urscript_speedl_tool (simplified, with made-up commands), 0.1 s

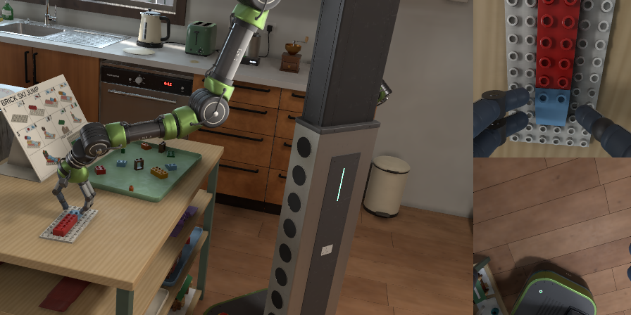R 609 715 2170, 3 100 7, 92 0 -39, 126, tips 0 -75 146, 12 74 147, -12 74 147. L -395 770 1370, 4 100 1, -99 3 16, 39, tips 0 29 145, 12 -28 146, -12 -28 146. Base. Camera 814, 4 38 93, 99 -12 0

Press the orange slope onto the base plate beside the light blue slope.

right: speedl(in_tool([0.000, 0.000, 0.000, 0.00, 0.00, 0.00]), a=5)
right: rq_move(0)
right: set_thumb([0.000, 0.000, 0.000])
right: set_index([0.000, 0.000, 0.000])
right: set_middle([0.000, 0.000, 0.000])
left: speedl(in_tool([-0.126, 0.016, -0.110, -0.43, 0.37, 1.24]), a=5)
left: rq_move(175)
left: set_thumb([0.000, 0.000, 0.000])
left: set_index([0.000, 0.000, 0.000])
left: set_middle([0.000, 0.000, 0.000])
set_base([0.000, 0.000, 0.00])
